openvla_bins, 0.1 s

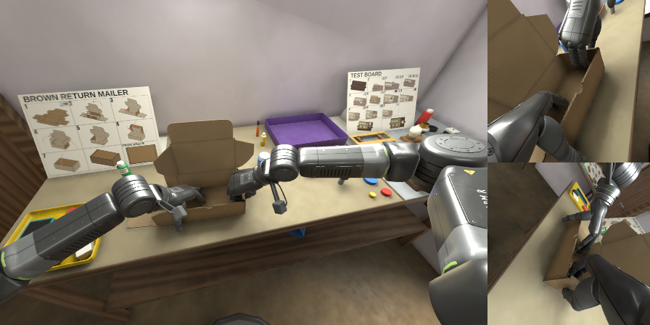R -4 114 610, 1 50 87, -100 3 0, 4, tips 14 39 122, 22 57 122, 6 60 124, -10 43 56, -22 42 51. L -166 162 589, 4 76 65, -46 59 -66, 96, tips 15 12 122, 21 -105 124, 4 -109 125, -13 -106 122, -28 -104 102. Base. Camera 542, 2 -73 -68

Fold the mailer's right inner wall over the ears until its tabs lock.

128 130 129 128 128 128 0 128 128 128 128 128 128 128 128 128 128 128 128 128 128 128 128 128 128 128 128 128 255 128 127 128 128 128 128 128 129 128 128 128 128 128 128 128 128 128 128
